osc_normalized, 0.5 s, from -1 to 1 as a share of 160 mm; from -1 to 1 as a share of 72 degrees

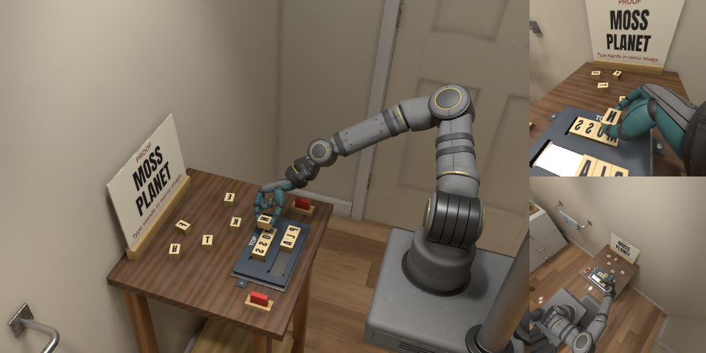R 476 -36 69, -3 69 -73, 99 -8 -12, 16, tips 12 19 104, 12 58 105, 5 38 53. Base. Camera 158 845 1021, 26 -71 -66, -94 -35 1

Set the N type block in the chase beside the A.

[-0.313, 0.231, -0.018, -0.001, 0.023, 0.043, 0.98, 0.000, 0.000, 0.000, 0.000, 0.000, 0.000, 0.000, 0.000, 0.000, 0.000, 0.000, 0.000]
